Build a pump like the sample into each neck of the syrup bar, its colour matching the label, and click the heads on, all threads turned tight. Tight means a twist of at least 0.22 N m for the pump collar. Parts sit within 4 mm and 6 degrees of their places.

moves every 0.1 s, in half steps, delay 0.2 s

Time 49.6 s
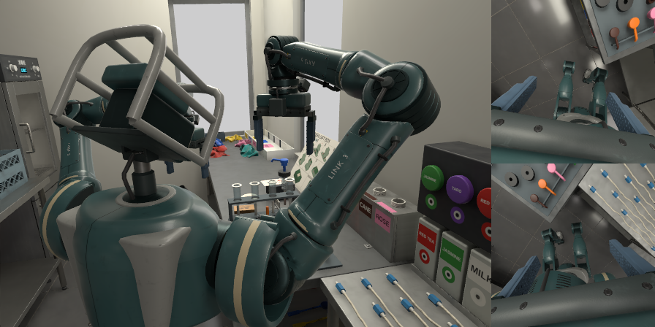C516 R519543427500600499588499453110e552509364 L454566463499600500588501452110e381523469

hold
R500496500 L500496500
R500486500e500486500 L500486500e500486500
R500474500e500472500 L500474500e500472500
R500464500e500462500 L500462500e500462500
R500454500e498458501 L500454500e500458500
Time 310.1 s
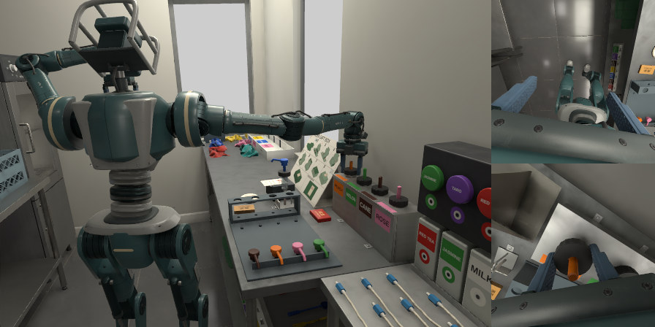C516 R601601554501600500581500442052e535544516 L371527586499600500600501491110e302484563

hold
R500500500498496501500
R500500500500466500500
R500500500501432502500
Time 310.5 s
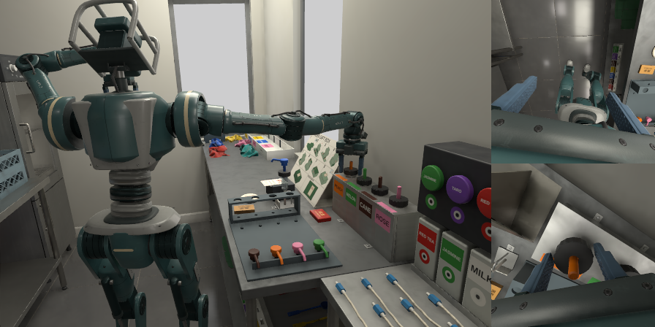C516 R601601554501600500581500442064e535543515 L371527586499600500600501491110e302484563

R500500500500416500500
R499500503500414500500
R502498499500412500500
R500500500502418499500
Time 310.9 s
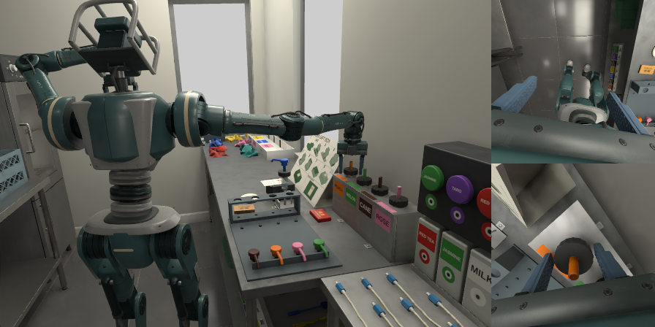C516 R601601554500600500598500480064e535544517 L371527586499600500600501491110e302484563

R500502500502446499500
R501500497500480500500
R500500500
hold
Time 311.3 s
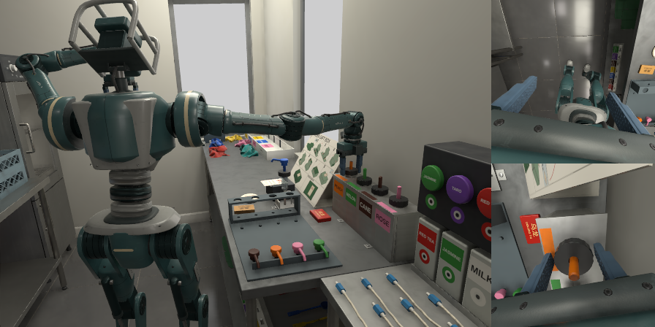C516 R601601554500600500594500535064e535544516 L371527586499600500600501491110e302484563

R500500500500500500485
hold
hold
hold
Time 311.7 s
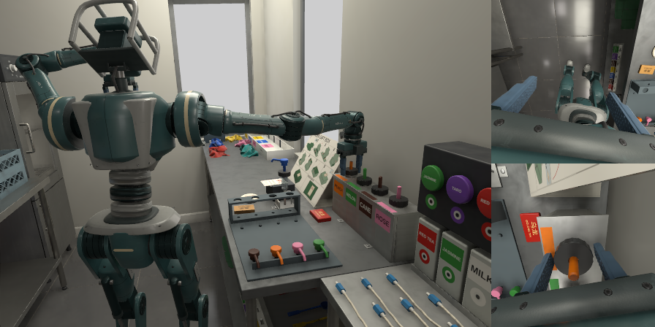C516 R601601554500600500593500537061e535544517 L371527586499600500600501491110e302484563

R498500501500504500500
R500500500500534500496
R500500500498568501500
R500500500498586501500e501494502
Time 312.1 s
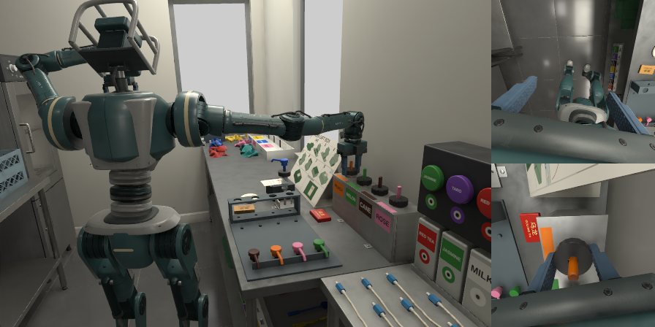C516 R601601554500600500593500536052e535544516 L371527586499600500600501491110e302484563

R498500501500588500500
R498500501500588500500
R498500501498584501500
R498500501500554500500
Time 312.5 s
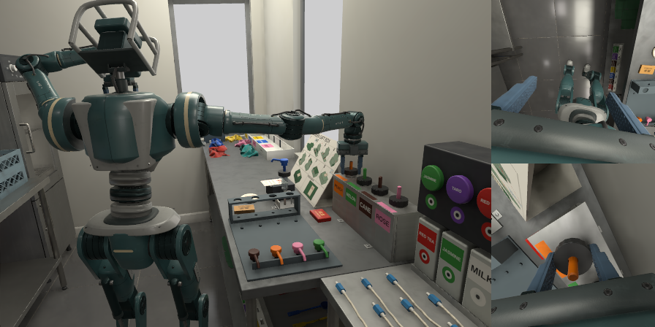C516 R601601554500600500598500479052e536543516 L371527586499600500600501491110e302485563

R498500501500520500500
hold
hold
R498500501500500500512
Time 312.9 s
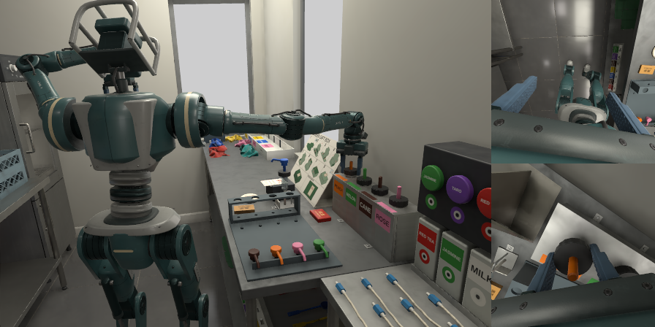C516 R601601554500600500581500441052e536543516 L371527586499600500600501491110e302485563

hold
hold
hold
R502500499500482500500
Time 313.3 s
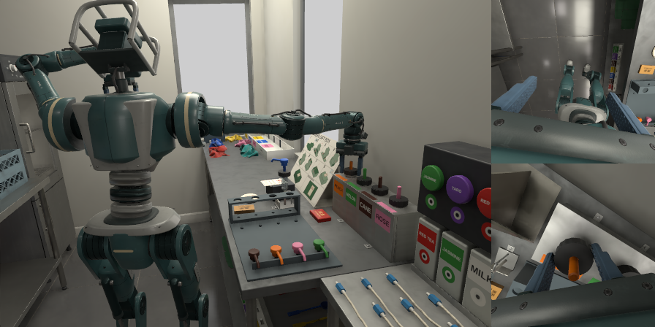C516 R601601554500600500581500441062e536543516 L371527586499600500600501491110e302485563

R502500499500448500500
R500500500500422500500
R500500500500412500500
R500500500500410500500
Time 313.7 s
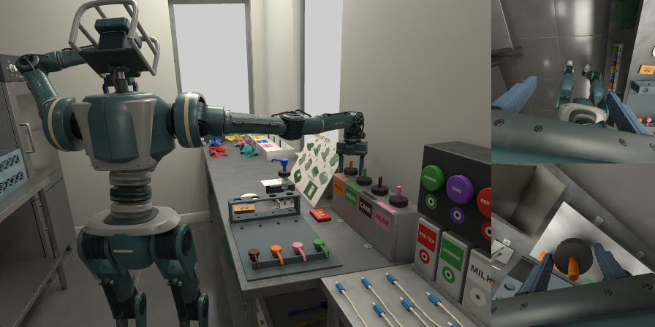C516 R601601554500600500590500457064e536543516 L371527586499600500600501491110e302485563

R500500500500410500500
R500500500500428500500
R500500500500464500500
hold
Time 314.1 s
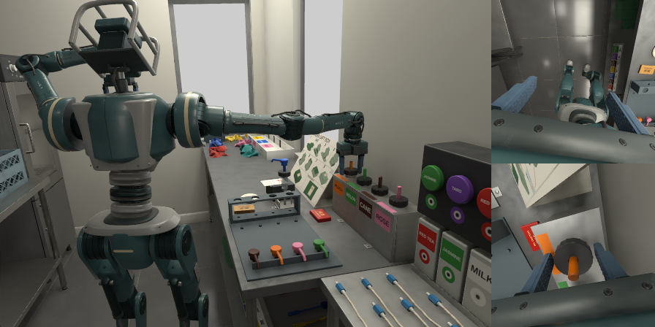C516 R601601554500600500598500522064e536543516 L371527586499600500600501491110e302485563

hold
R500500500500500500484
hold
hold
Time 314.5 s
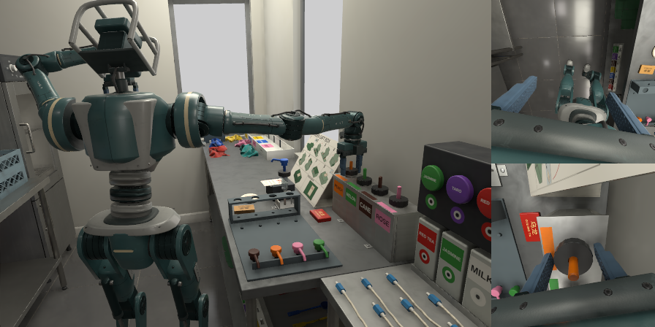C516 R601601554500600500593500537064e536543517 L371527586499600500600501491110e302485563

hold
R500500500500504500500
R500500500500534500500
R500500500500568500500
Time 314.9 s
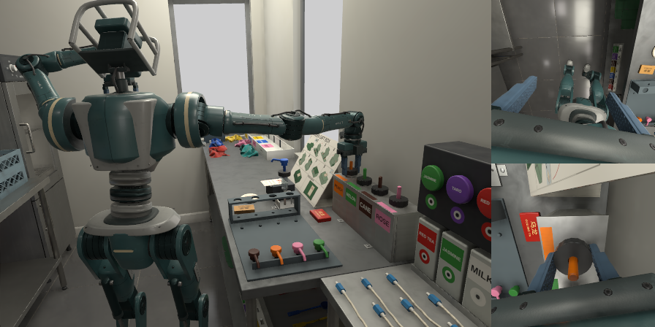C516 R601601554500600500593500538052e536543517 L371527586499600500600501491110e302485563

R500500500500584500500
R498500501500588500500
R498500501500586500500
R498502501498582501500
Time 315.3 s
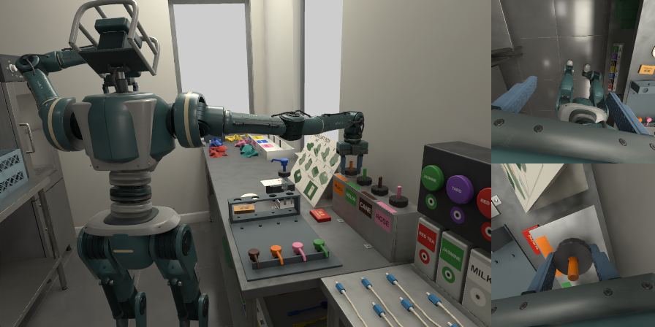C516 R601601554500600500600500496052e536543516 L371527586499600500600501491110e302485563

R498500501500554500500
R498500501500522500500
hold
hold
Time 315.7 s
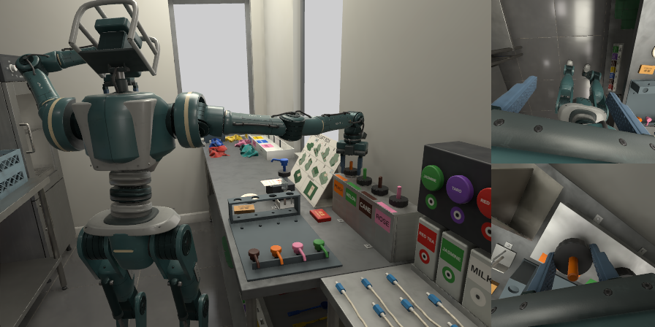C516 R601601554500600500583500444052e536544516 L371527586499600500600501491110e302485563

R498500501500498500512
hold
hold
hold
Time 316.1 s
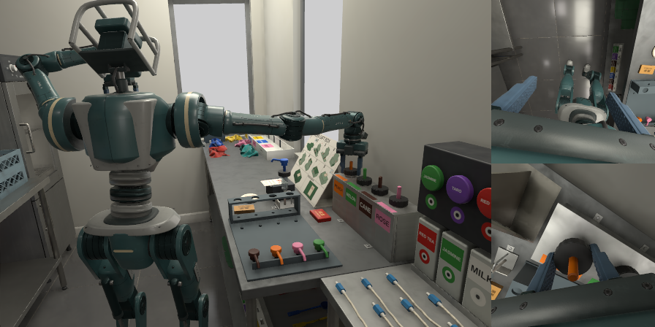C516 R601601554500600500581500442057e536544516 L371527586499600500600501491110e302485563

R502500499500496500500
R499500498500466500500
R500500500500432500500
R500500500500416500500
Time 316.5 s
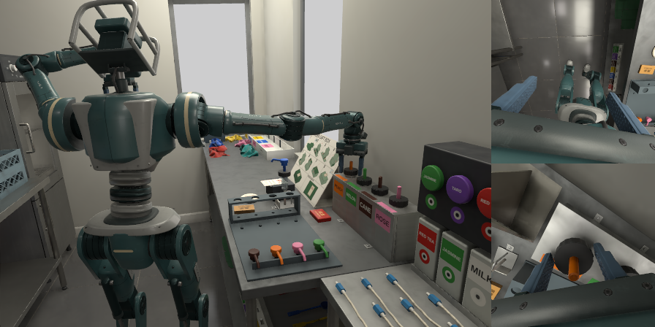C516 R601601554501600500582500443064e536544516 L371527586499600500600501491110e302485563

R500502500500412500500
R500500500500412500500
R500500500500414500500
R500500500500444500500
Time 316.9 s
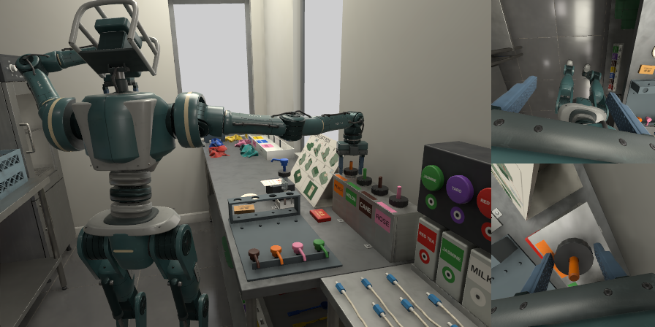C516 R601601554500600500600500497064e536544516 L371527586499600500600501491110e302485563

hold
hold
R500500500500500500500
hold
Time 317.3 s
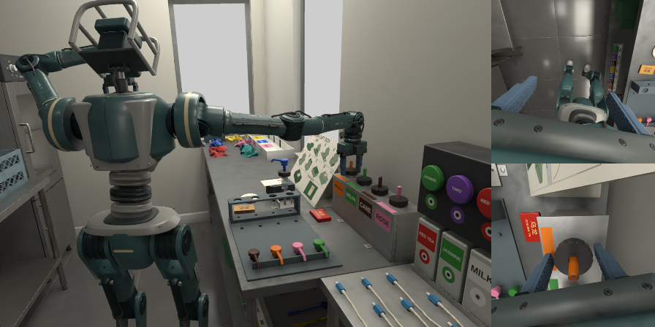C516 R601601554500600500593500538064e535544516 L371527586499600500600501491110e302485563

R500500500500500500485
hold
hold
hold
R500500500500504500500
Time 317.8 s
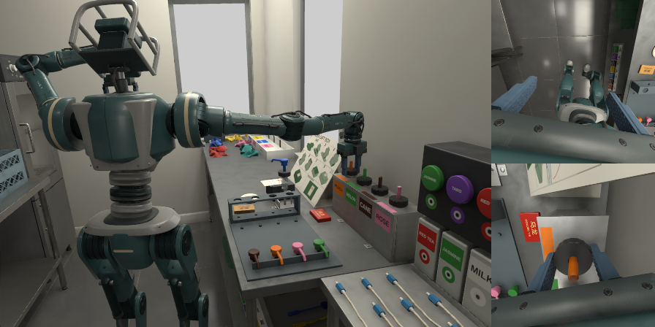C516 R601601554500600500592500538052e535544516 L371527586499600500600501491110e302485563

R500500500500534500496
R500500500500568500500
R500500500500586500500
R500500500500588500500e499496498
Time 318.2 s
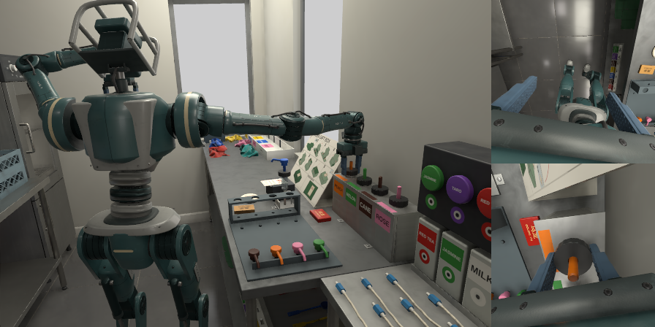C516 R601601554500600500598500521052e535544517 L371527586499600500600501491110e302485563

R498502501498588501500
R498502501498584501500
R498500501500554500500
R497500499500520500500
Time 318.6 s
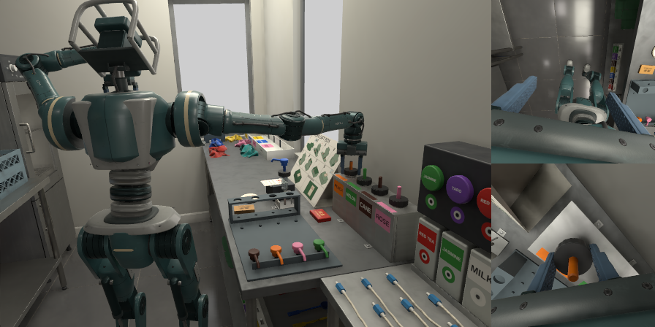C516 R601601554500600500590500456052e535543517 L371527586499600500600501491110e302484563

hold
hold
R500498500500500500500
hold
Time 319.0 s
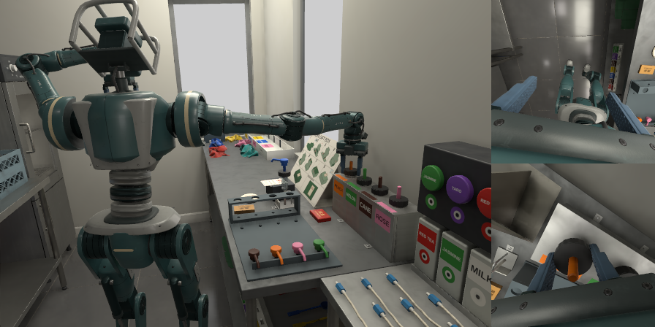C516 R601601554501600500581500442052e535543516 L371527586499600500600501491110e302484563

hold
hold
R499498498500500500512
hold
hold
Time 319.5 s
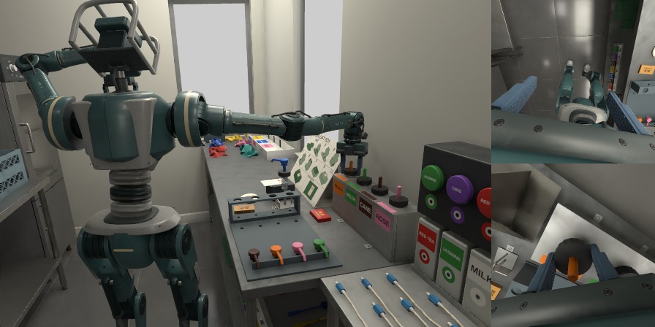C516 R601601554501600500581500442052e535544516 L371527586499600500600501491110e302484563

hold
R501502502500498500500
R498502501500472500500
R498502501500438500500
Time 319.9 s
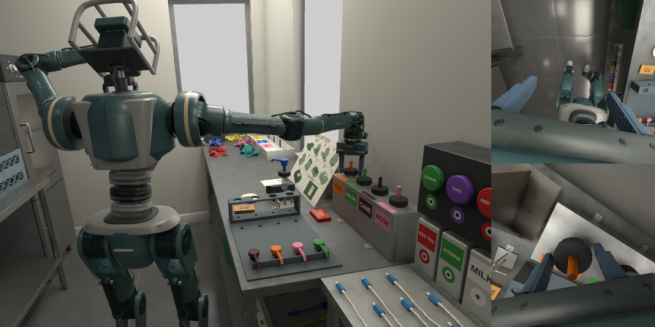C516 R601601553501600500581500442064e535543516 L371527586499600500600501491110e302484563

R500500500500418500500
R500502500500412500500
R500502500500412500500
R500500500500414500500
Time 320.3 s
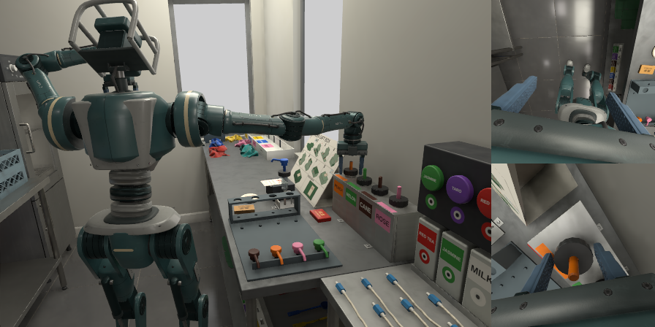C516 R601601554500600500599500486064e535544516 L371527586499600500600501491110e302484563

R500500500500438500500
R500500500500474500500
hold
hold
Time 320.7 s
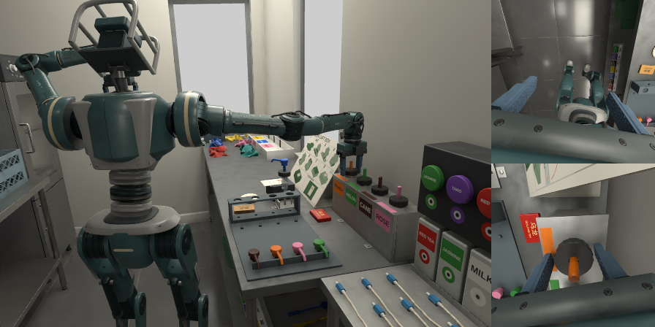C516 R601601554500600500593500537064e535544516 L371527586499600500600501491110e302484563

R500500500500502500485
hold
hold
hold
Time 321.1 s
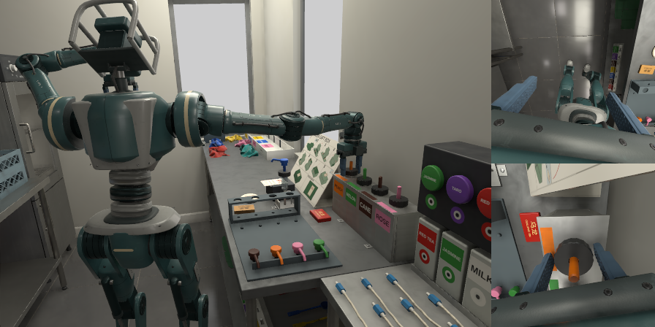C516 R601601554500600500593500537059e535544516 L371527586499600500600501491110e302484563

hold
hold
R500498500500510500496
R500500500500544500500
R500500500500576500500
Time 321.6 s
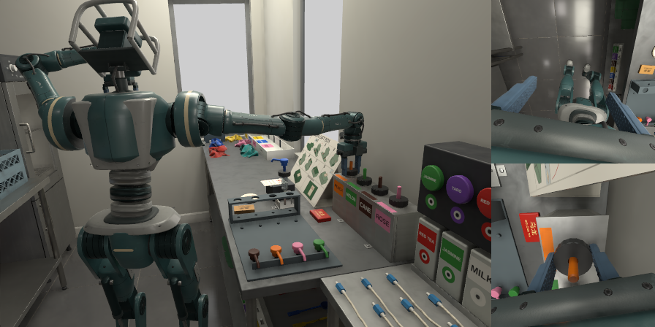C516 R601601554500600500593500536052e535544516 L371527586499600500600501491110e302484563

R497500499500588500500
R497500499500588500500
R497500499499586503500
R498500501499576503500
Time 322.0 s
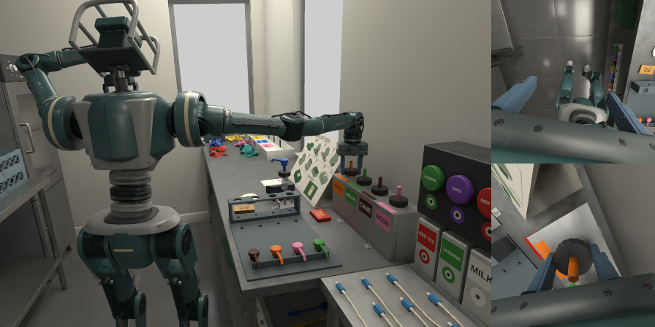C516 R601601554501600500598499482052e535544516 L372527586499600500600501491110e302484563

R498500501498544501500
R497500499500514500500
hold
hold
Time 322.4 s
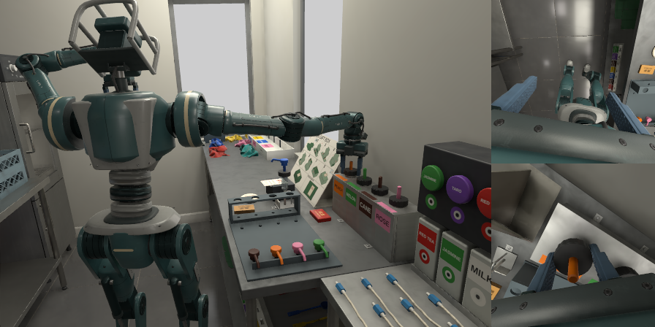C516 R601601554501600500581500442052e535544517 L371527586499600500600501491110e302484563

hold
R500498500500500500500
hold
hold
hold
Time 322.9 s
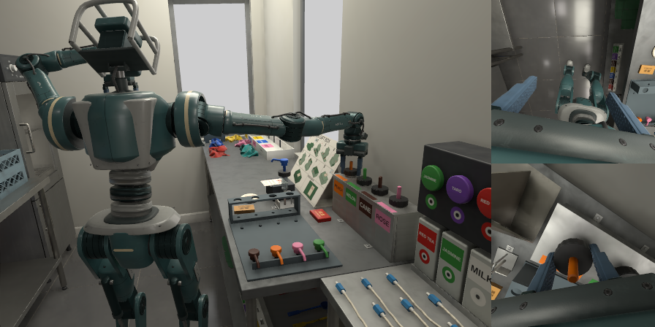C516 R601601554501600500581500441052e535544516 L371527586499600500600501491110e302484563

R500498500500500500512
hold
hold
hold
R500502500500494500500
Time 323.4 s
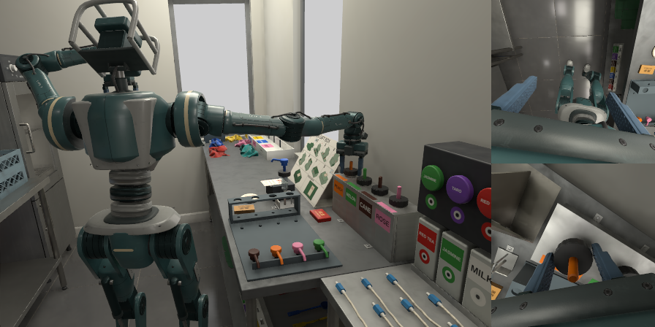C516 R601601554501600500581500441063e535544517 L371527586499600500600501491110e302484563

R497502499500462500500
R497500499500430500500
R500500500500414500500
R501500502501412502500
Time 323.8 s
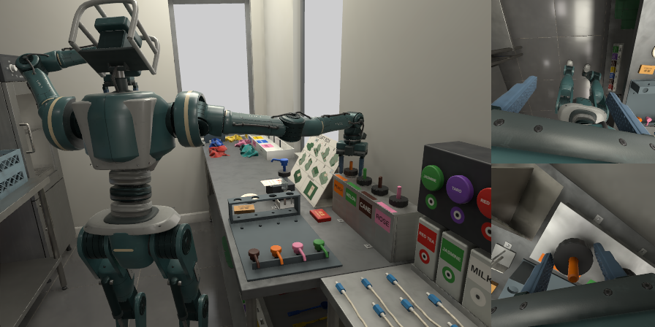C516 R601601554501600500587500452064e535544516 L371527586499600500600501491110e302484563

R500500500501412502500
R500500500500418500500
R500500500499450498500
R500500500502482499500
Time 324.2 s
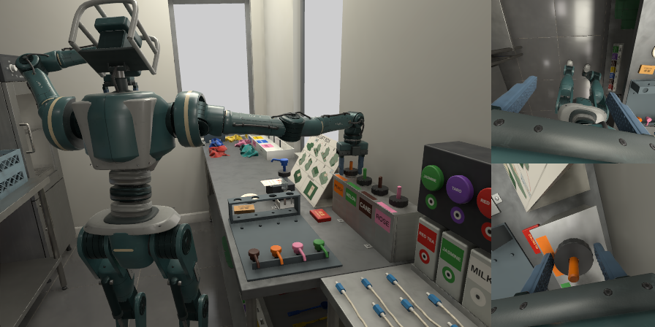C516 R601601554500600500599500515064e535544517 L371527586499600500600501491110e302484563

hold
R500500500500500500500
hold
R500500500500500500484
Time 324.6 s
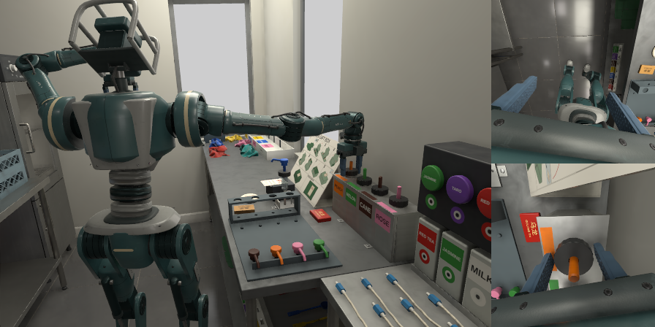C516 R601601553500600501593500537064e535544516 L371527586499600500600501491110e302484563

R500500500
hold
hold
R498500501500506500500
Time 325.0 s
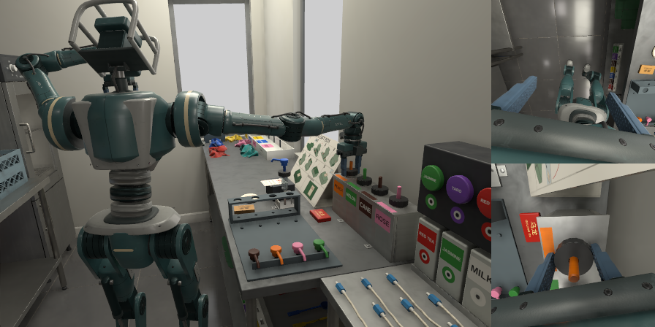C516 R601601554500600500593499537052e535544516 L371527586499600500600501491110e302484563

R498500501498538501500
R498500501498572501500
R498500501498586501500
R497500499498588501500
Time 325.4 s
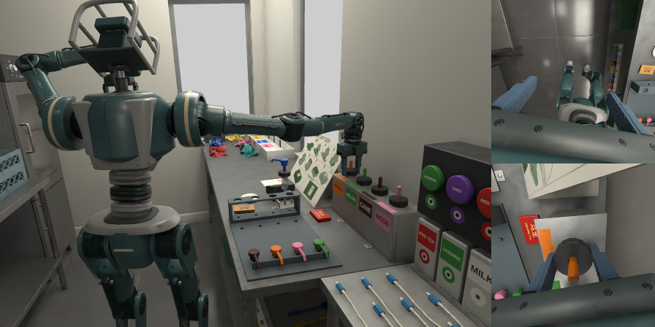C516 R601601554500600500597500526052e535544517 L371527586499600500600501491110e302484563

R498500501500588500500
R498500501501582502500
R498500501501552502500
hold
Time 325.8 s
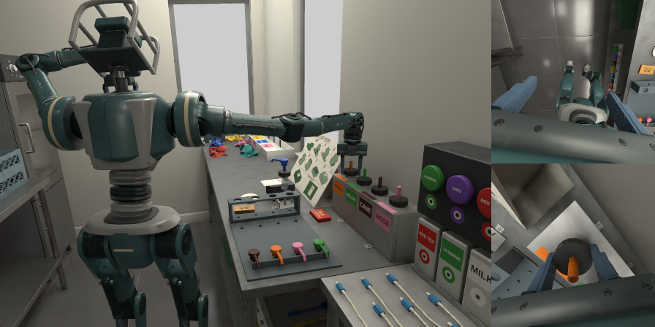C516 R601602554501600500592499461052e535545516 L371527586499600500600501491110e302484563

hold
hold
R498500501500500500512
hold
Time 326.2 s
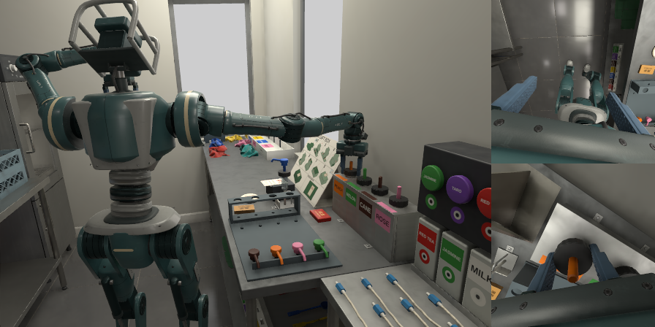C516 R601602554501600500581500441052e535545517 L371527586499600500600501491110e302484563

hold
hold
R499500498501480502500
R500500500501444502500
